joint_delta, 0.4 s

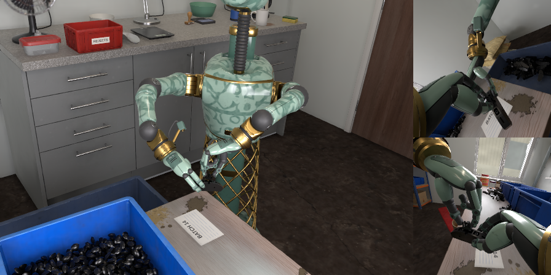R joints 109 26 50 54 -3 -43 -24, 539 -73 846, -18 60 -78, 91 40 10, 11, tips 13 27 105, 17 51 105, 3 51 106. L joints 113 4 58 46 -22 -46 -47, 525 -45 877, 12 -18 -98, -39 90 -21, 7, tips 14 -25 105, 13 -54 105, 5 -37 56. Torso joints 517. Camera 1433 17 1474, -88 -8 -47, -12 99 6

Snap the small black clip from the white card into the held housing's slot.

R477499530478505478445489t501515495i500491497m500493497 L502513499525498507493493t500496499i501506499m500500500
